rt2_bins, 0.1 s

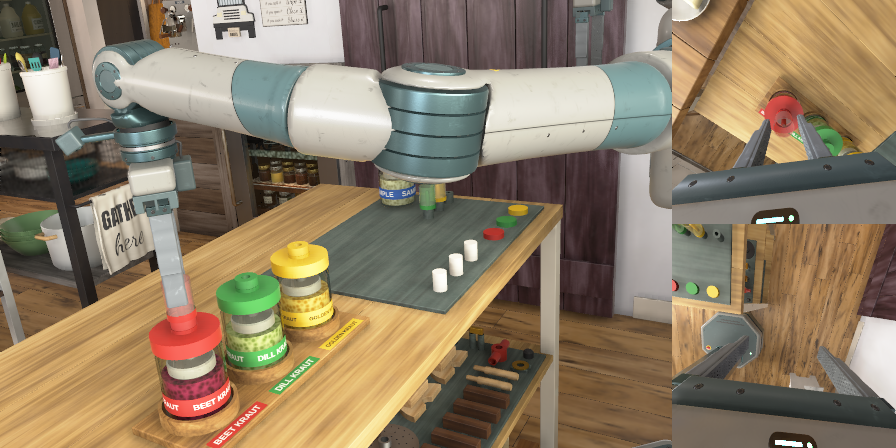R 348 -464 278, 0 0 -100, 0 -100 0, 128. L 572 677 193, 0 0 -100, 71 -70 0, 50. Base. Camera -35 1207 532, 53 -78 -34, -84 -53 -10

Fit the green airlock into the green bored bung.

0 128 128 128 128 128 128 0 128 126 141 128 128 128 156 128 128 128
